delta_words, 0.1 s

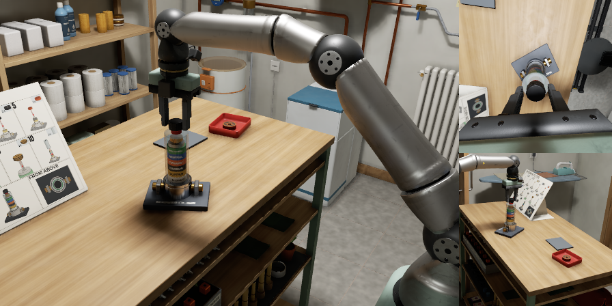R -116 440 997, 0 100 0, 91 0 -41, 46. Camera 651, 1 46 89, 100 -3 0

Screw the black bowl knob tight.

R right 0 ccw 27
